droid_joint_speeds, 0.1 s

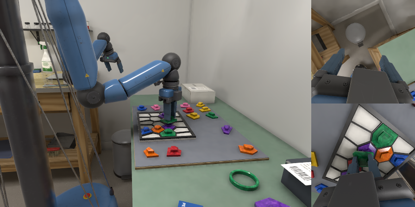R joints -2 3 111 0 -113 65, 440 -207 69, 1 0 -100, -89 -45 -1, 26. L joints 40 -5 137 0 -106 -3, 357 448 177, 33 28 -90, 61 -79 -2, 94. Torso joints 694. Base. Camera 75 -895 377, 38 87 -31, 92 -40 1

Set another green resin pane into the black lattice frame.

[-0.79, -0.15, 0.14, 0.00, 0.01, 1.72, 1.00, 0.00, 0.00, 0.00, 0.00, 0.00, 0.00, 0.00, 0.000, 0.000, 0.000, 0.00]
